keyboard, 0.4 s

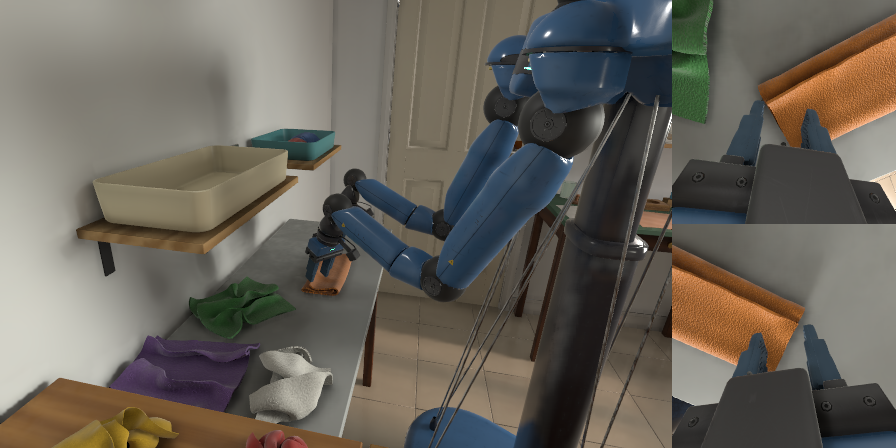R 3 517 1202, -29 95 -10, -40 -3 92, 42. L -40 518 980, -23 95 21, 75 4 66, 42. Base. Camera 577, 1 35 94, 100 -2 0

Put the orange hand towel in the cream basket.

R> d7 f1 s1 k5 e14 j1 z3 L> d6 f1 s4 i5 q14 l2 z3
